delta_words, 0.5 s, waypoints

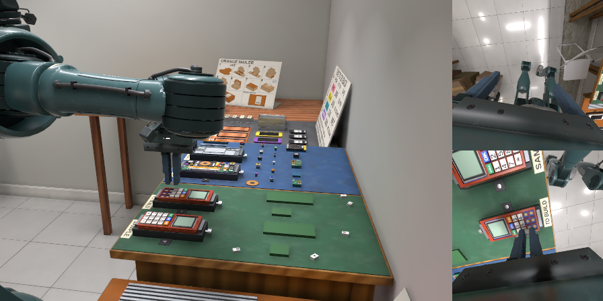R -125 371 826, 0 100 0, -98 0 18, 9. L -560 159 1051, 0 100 0, 88 0 -47, 110. Base. Camera 428, 0 34 94, 100 0 0

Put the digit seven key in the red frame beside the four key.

R left 2 down 5 ccw 2 close 1 L right 0 B500500500
